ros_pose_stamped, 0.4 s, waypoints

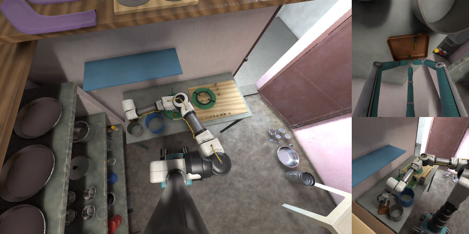R 518 363 90, 27 26 -93, -12 96 24, 15, tips 0 -15 199, 12 7 199, -12 7 199. Base. Camera 54 -5 1077, 36 -3 -93, -9 -100 0
pose: {position: {x: 0.5179, y: 0.3626, z: 0.0901}, orientation: {x: -0.043, y: 0.981, z: 0.127, w: 0.141}}
gripper: {position: 0.0150}
thumb: {thumb_x: 0.0000, thumb_y: -0.0146, thumb_z: 0.1988}
index: {index_x: 0.0118, index_y: 0.0066, index_z: 0.1989}
middle: {middle_x: -0.0118, middle_y: 0.0069, middle_z: 0.1988}
base: {forward: 0.0000, left: 0.0000, turn_left: 0.000}

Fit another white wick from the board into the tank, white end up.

pose: {position: {x: 0.5221, y: 0.3209, z: 0.1711}, orientation: {x: -0.055, y: 0.983, z: 0.117, w: 0.129}}
gripper: {position: 0.0234}
thumb: {thumb_x: 0.0000, thumb_y: -0.0182, thumb_z: 0.1993}
index: {index_x: 0.0157, index_y: 0.0089, index_z: 0.1989}
middle: {middle_x: -0.0155, middle_y: 0.0092, middle_z: 0.1993}
base: {forward: -0.0001, left: 0.0000, turn_left: 0.000}
